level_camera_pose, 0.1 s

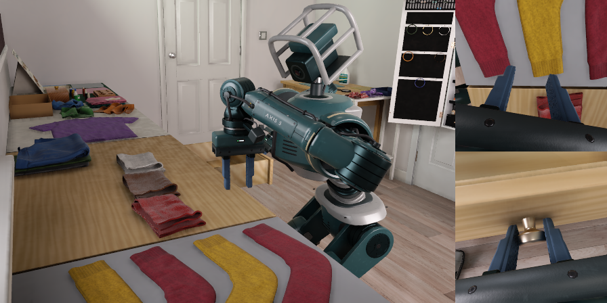R 132 627 1868, -66 73 -17, -43 -17 89, 32. L 27 357 890, 2 100 -2, -97 1 -23, 41. Base. Camera 1337, 0 30 95, 100 -1 0
R533657717434573483457483589032 L507589472502600498403501477041 B500500500

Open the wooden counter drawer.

R533656717435574482457483589046
